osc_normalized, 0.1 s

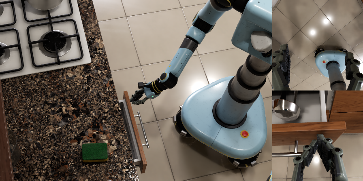R 365 -438 79, 50 -49 -72, -71 -71 -1, 0. L 615 241 401, 0 0 -100, 0 -100 0, 104. Camera 1255 -41 2103, -42 -18 -89, -51 86 6

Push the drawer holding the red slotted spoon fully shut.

[0.081, -0.082, -0.006, -0.043, -0.048, 0.009, 1.00, 0.000, 0.001, 0.000, 0.000, 0.000, 0.000, -1.00]
